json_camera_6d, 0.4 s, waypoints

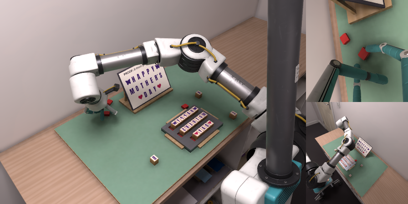R -192 22 1070, 3 20 98, -4 98 -20, 59, tips 0 53 154, 23 13 199, -23 13 199. Base. Camera 780, 0 -75 -66
{"arm": {"position": [-0.192, 0.022, 1.070], "rotation": [0.999, 0.032, -0.038, -0.039, 0.978, -0.203], "gripper": 0.059, "thumb": [0.000, 0.053, 0.154], "index": [0.023, 0.013, 0.199], "middle": [-0.023, 0.013, 0.199]}, "base": [0.000, 0.000, 0.000]}

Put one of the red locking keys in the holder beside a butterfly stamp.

{"arm": {"position": [-0.191, 0.037, 1.089], "rotation": [0.999, 0.031, -0.038, -0.038, 0.978, -0.203], "gripper": 0.059, "thumb": [0.000, 0.053, 0.155], "index": [0.023, 0.013, 0.199], "middle": [-0.023, 0.014, 0.199]}, "base": [0.000, 0.000, 0.000]}
